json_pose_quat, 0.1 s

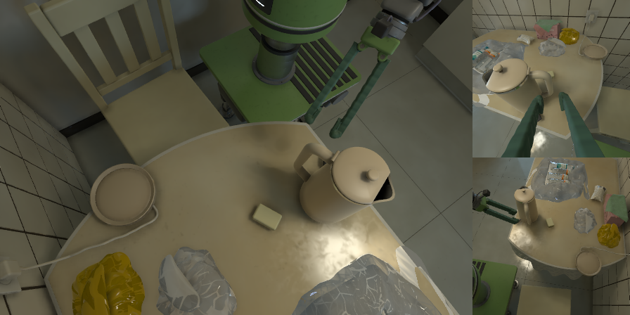R 308 448 981, 57 25 -78, 41 -91 0, 44. Camera 686 585 1582, -23 -27 -93, -84 54 5
{"arm": {"position": [0.308, 0.448, 0.981], "rotation": [0.067, -0.922, -0.198, -0.326], "gripper": 0.044}}

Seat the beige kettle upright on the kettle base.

{"arm": {"position": [0.312, 0.453, 0.978], "rotation": [0.064, -0.923, -0.186, -0.331]}}
